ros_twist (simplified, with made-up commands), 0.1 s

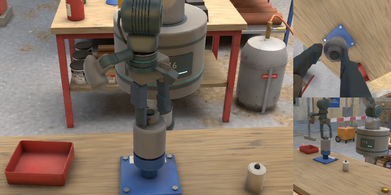R 584 -228 197, 0 0 -100, 40 -92 0, 55. Camera 1311 -430 721, -82 24 -53, 28 96 0

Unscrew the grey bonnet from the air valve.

twist: {linear: {x: -0.002, y: 0.008, z: 0.000}, angular: {x: -0.05, y: 0.01, z: -0.05}}
gripper: {position: 0.015}
